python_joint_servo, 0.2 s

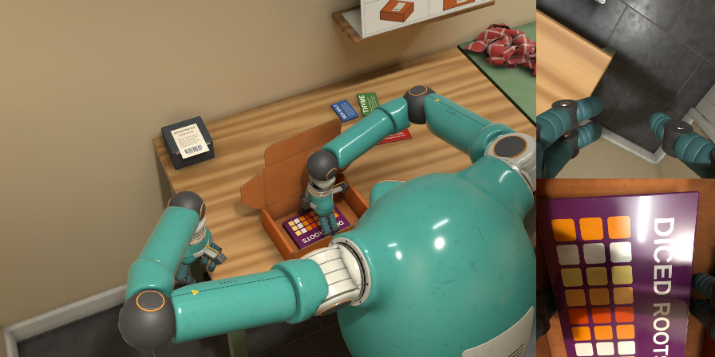R joints 81 26 -79 107 71 -86 -80, 333 30 21, 0 1 -100, -100 3 0, 106, tips 0 -63 146, 12 60 147, -12 60 147. L joints 28 107 -26 132 98 -72 -27, 300 378 137, -1 0 -100, -35 94 0, 36, tips 0 27 146, 12 -26 147, -12 -27 147. Torso joints 472. Base. Camera -435 618 1364, 55 -32 -77, -52 -85 -2
right.servo_j([1.419, 0.448, -1.378, 1.866, 1.246, -1.495, -1.405])
right.gripper.move(0.106)
right.move_thumb(0.000, -0.063, 0.146)
right.move_index(0.012, 0.060, 0.147)
right.move_middle(-0.012, 0.060, 0.147)
left.servo_j([0.495, 1.873, -0.451, 2.296, 1.707, -1.264, -0.478])
left.gripper.move(0.036)
left.move_thumb(0.000, 0.027, 0.146)
left.move_index(0.012, -0.026, 0.147)
left.move_middle(-0.012, -0.027, 0.147)
torso.move(0.472)
base.move(0.000, 0.000, 0.000)

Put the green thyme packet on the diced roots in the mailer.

right.servo_j([1.420, 0.449, -1.378, 1.867, 1.247, -1.496, -1.405])
left.servo_j([0.495, 1.874, -0.451, 2.296, 1.708, -1.263, -0.478])
